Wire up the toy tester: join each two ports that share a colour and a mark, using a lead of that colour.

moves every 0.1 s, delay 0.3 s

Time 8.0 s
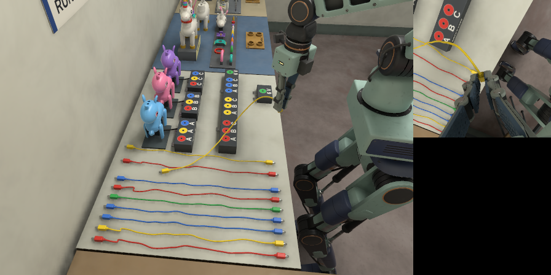C544 R557637431495600507581500558011e622532374

R460510541521506513500e472538478
R461516539521506512500e467546477
R465529534520506511500
R471541529517506509500
R479547519512504506500
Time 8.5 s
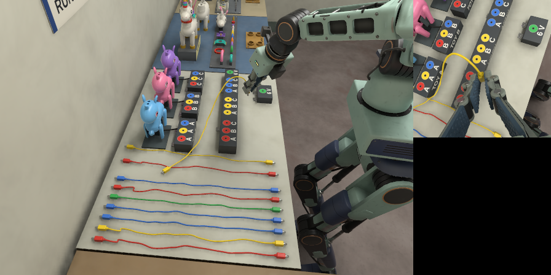C544 R535641457475584548588500547011e607552361

R488548510507502504500
R495539504e483523501
R498529501501500500500e487513504
R499517499e492503504
Re497500502
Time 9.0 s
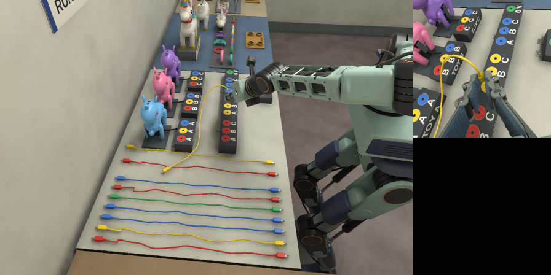C544 R526661466471570566592500540011e593572357

R500501500
hold
hold
R501505500502500501500e502511495
R501509500504500501500
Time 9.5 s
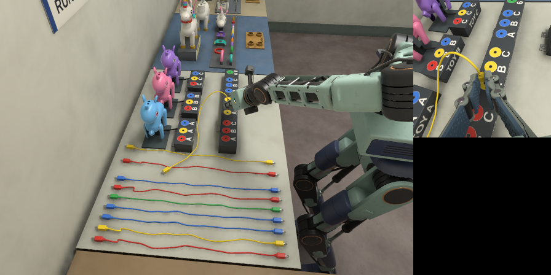C544 R526667466471570566592500540011e590575358

R500508500
R500506499
R500505500
R500505500
R499506500500500500500
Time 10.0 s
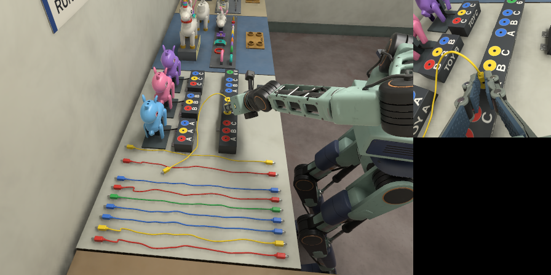C544 R526670466471567568592499540011e591581355

hold
hold
hold
R500508500
R500513500
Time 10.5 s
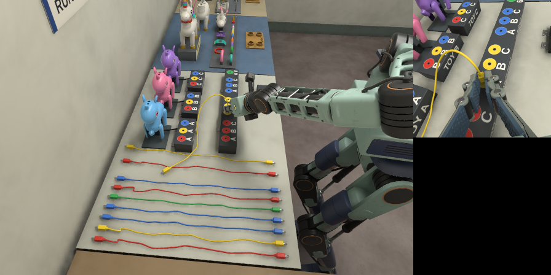C544 R526671466470566569592499540011e591582355

R500516500
R499517500
R500515500
hold
R500515500
hold
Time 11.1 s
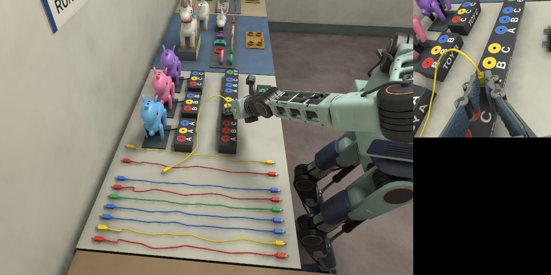C544 R526673466469565570592500540011e591584355

hold
R500517500
R500519500
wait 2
R500519500
hold
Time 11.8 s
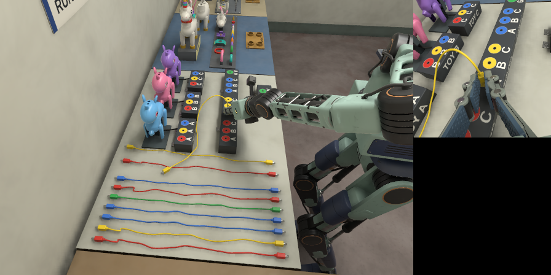C544 R526673466468563571591500541011e591585354

hold
R500521500
R500522500
R500522500
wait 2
R500524500
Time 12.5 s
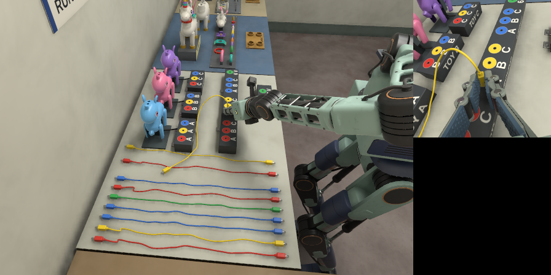C544 R526673466468563571591501541011e591585354

R500525500
R500525500
R497502501500500500500
hold
R498502502499500500500
hold
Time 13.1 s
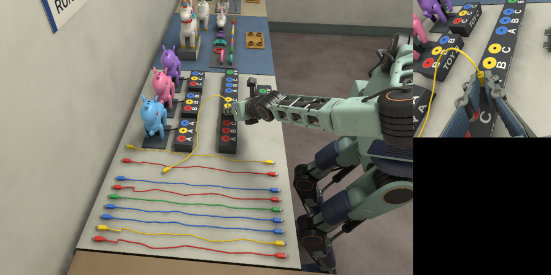C544 R526673466468562571591500541011e591586354

hold
R498502501498500498500
R498502501496501497500
R498502501496501497500
R498502500498500499500
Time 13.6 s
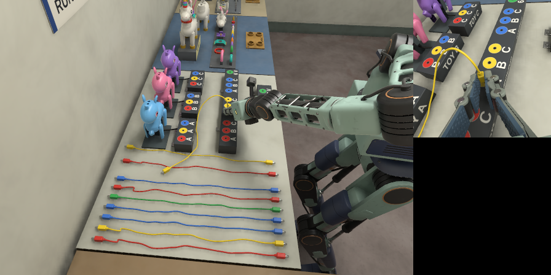C544 R526673466468563571591500541011e591585354

hold
hold
R499503500500500500515
hold
hold
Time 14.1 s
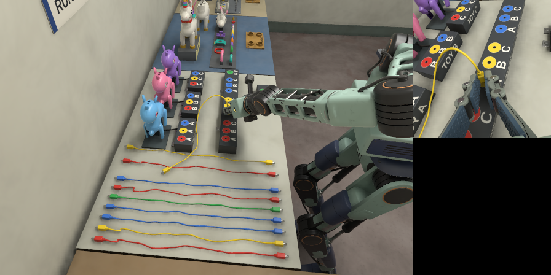C544 R526673467471567569592499540011e589582356

hold
hold
hold
R504493491
R506483481499499499500
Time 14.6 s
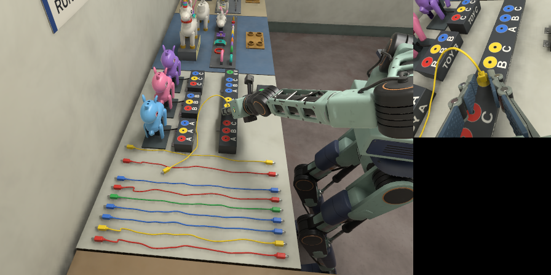C544 R525673466470566569592499540025e590582356

R497474472500493500500
R486475469501488501508
R479488477502486501500
R478501487501486500500
R477505493501487500500e461427558
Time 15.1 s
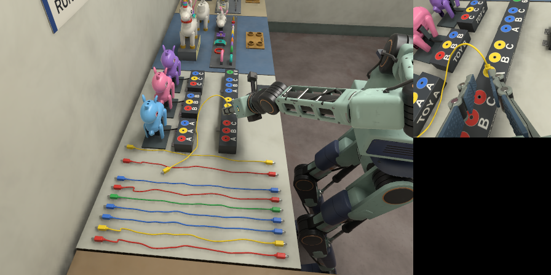C544 R525665457465567566588499547026e599580352

R475503491501486501500e463439563
R467503483501480502500
R459504476500473502500
R454503469499469501500
R456502466499467501500
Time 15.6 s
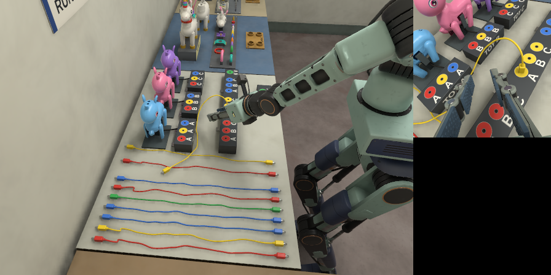C544 R512665450448565556573498569034e589552371

R460501465499467500500
R463501465499466499500
R466502466500466499500
R468502466500466499500
R474503469500467497500
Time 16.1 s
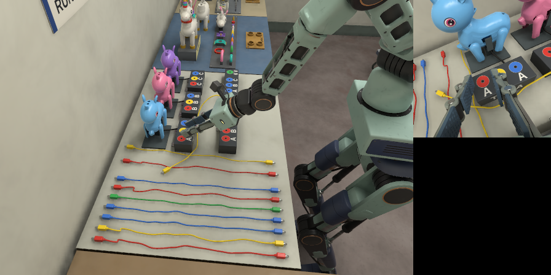C544 R488667432425564518522499597034e574542399

R481503473500468496500e486507551
R489507478501470496500
R497516481502472495500
R502523488503478495500
R504527495502487496500
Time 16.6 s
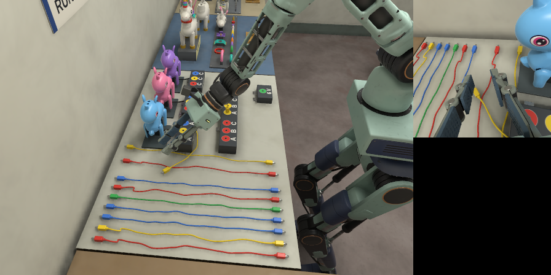C544 R473667414431566472462499592034e566543425

R504524499501494498500
R503513501
R501504501
hold
hold
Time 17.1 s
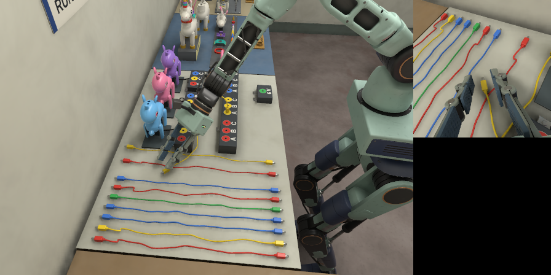C544 R474677409445571456437500578034e560552438

hold
R502507501500500500494
R503513501500500499490
R502515501
R500512500
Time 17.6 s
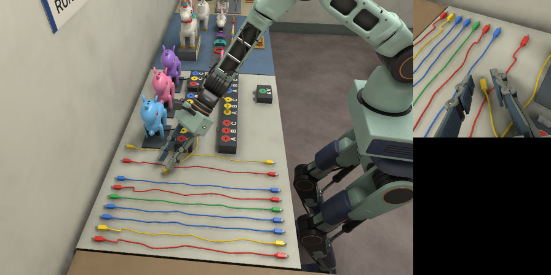C544 R474679409445571456437500578033e559554438

R501510500
R500506500
hold
hold
R501505499500500499476
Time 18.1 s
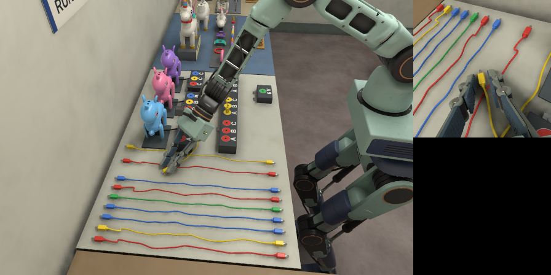C544 R475684409445571456437500578024e557557438

hold
hold
R501505499500500499500
hold
hold
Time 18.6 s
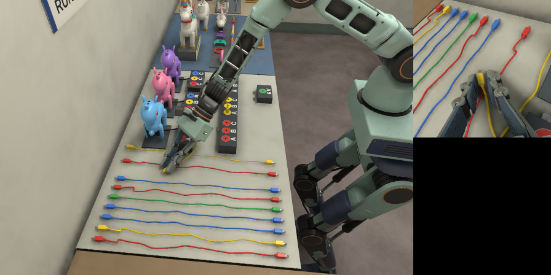C544 R474684410445571456438500578013e557557438

hold
hold
R504491498500503498500
R506477498501508497500
R506463500502517497500
R509459501503525495500
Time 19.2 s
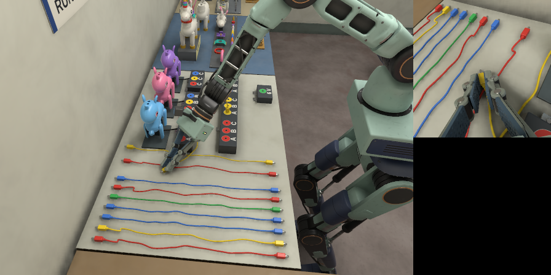C544 R474684410445571456438499578011e557557438

R512462503504530493500
R512468503503532491500
R510473504502533491500
R510477505501532490500
R509480506499532490500
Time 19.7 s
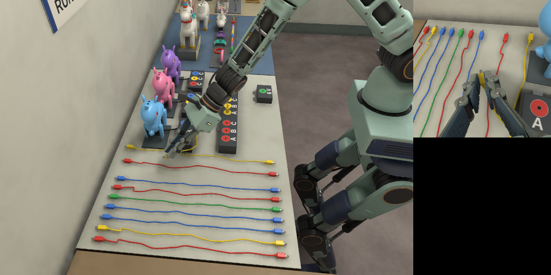C544 R479666410439577480469500595011e570539425

R508483508498533490500e508499483
R507486509497533489500
R506489511496532489500
R506492512494531489500
R506494513492531490500
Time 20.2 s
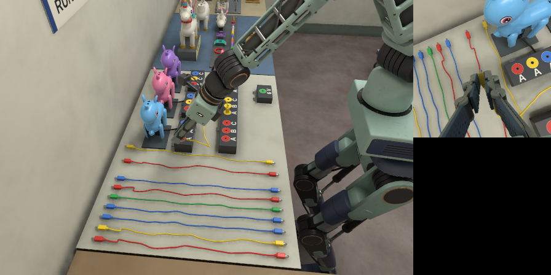C544 R484654413454587514529500596011e581532408

R505496514490530491500
R504497516489530491500
R504499517488530492500
R504500517487529494500
R503501518486529496500
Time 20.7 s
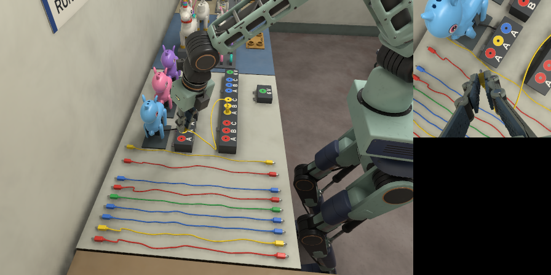C544 R487650420484596521578500562011e575537410

R503501519484529497500
R502502519483528499500
R502502519482528500500
R501501518482528502500
R500501518482528505500
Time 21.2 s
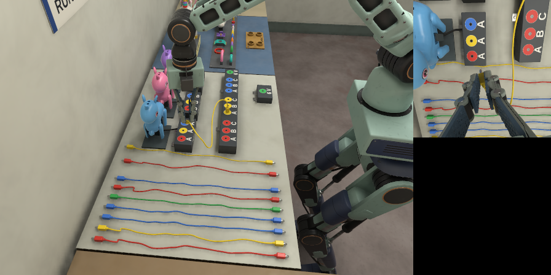C544 R490649429501600499600499510011e568541422

R499501518482527507500
R498502517482526509500
R496506516482526511500
R495511515483525513500
R495523512486521513500
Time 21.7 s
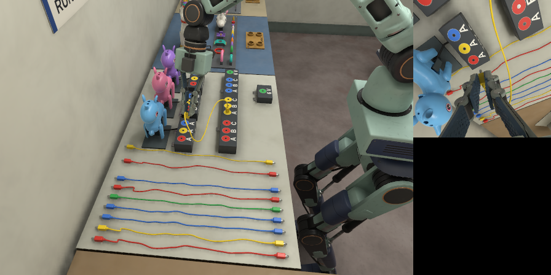C544 R490650439485594468591500458011e571538439

R496534510489516511500
R497534506494509507500
R499527503498504503500
R500515499
hold
